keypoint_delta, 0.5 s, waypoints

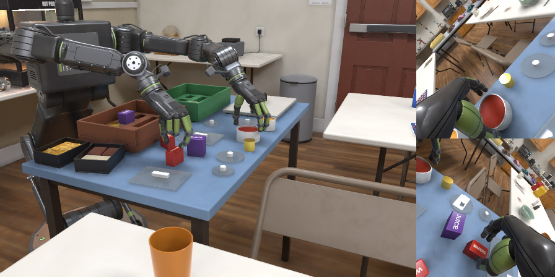R -92 352 961, -1 100 -2, 87 0 -50, 39, tips 15 20 125, 24 73 125, 6 74 125, -10 41 66, -22 39 59. L 126 363 1141, 1 100 0, -75 1 66, 83, tips 15 2 125, 24 -96 126, 6 -96 126, -10 -40 66, -21 -39 59. Base. Camera 417, 0 34 94, 100 1 0

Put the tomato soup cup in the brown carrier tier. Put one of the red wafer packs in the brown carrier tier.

R500524501503500496496500501t500500500i500500500m500500500l501500500 L499518500497500502504500496t500501500i500499500m500499500r500500500l500500500 B500500500
